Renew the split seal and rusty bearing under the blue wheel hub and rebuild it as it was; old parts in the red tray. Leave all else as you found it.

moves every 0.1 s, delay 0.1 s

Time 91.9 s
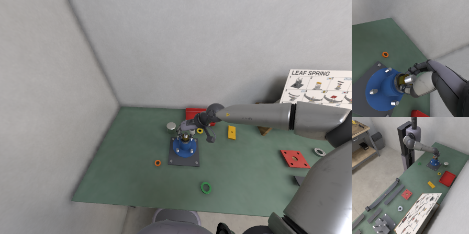C549 R512620325500600500401500515024t513522604i520558605m505559605r491534549e584545279 E504549

R499500500500442500500
R499499499500430500500
R499499499500425501500
R498499499500424500500
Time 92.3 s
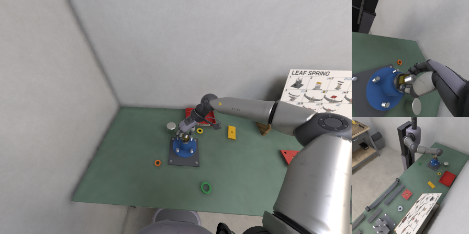C549 R512620325501600501410501456024t514522604i519559605m505559605r491535547e581553286 E504549

R498499499499424500500
R498499499500424500500
R499499499500423499500
R499499499500423499500
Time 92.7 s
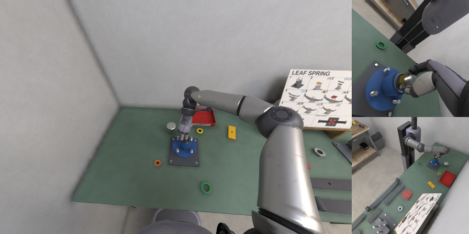C549 R512620325499600501487501401024t514522604i519558605m505559605r491535547e561559297 E504549

R499499499500423499500t500526490m500488496r500501499e458487507
R499499499500424499500e462472499
R499499499500424499500e466461493
R499499499501424499500
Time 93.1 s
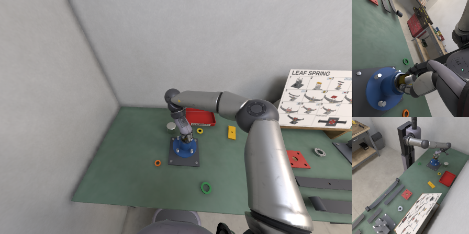C549 R512620325499600500568501427024t514522604i519559605m505559605r491536546e548552298 E504549

R500499499500423499500
R500499499500423499500
R500499499500423499500
R500499499501423500500
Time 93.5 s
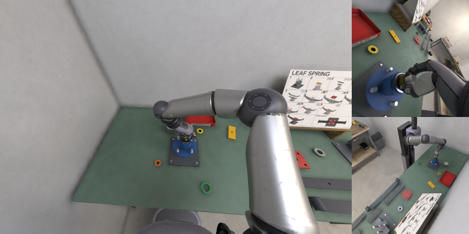C549 R512620325500600500600500507024t513522604i519559605m505559605r491536546e548543295 E504549

R500499499500424500500
R500499499500424500500
R500499500500424500500
R500499500500424500500
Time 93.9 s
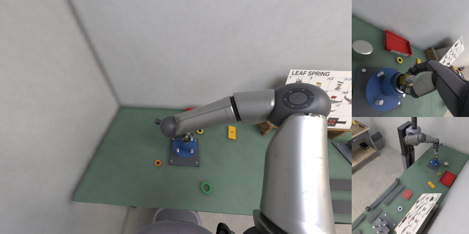C549 R512620326500600500567500574024t512522604i519558605m505559605r491536546e557539291 E504549

R500500499500424500500
R500500499500424500500
R500500499500426500500
R500500500500438500500e531504476
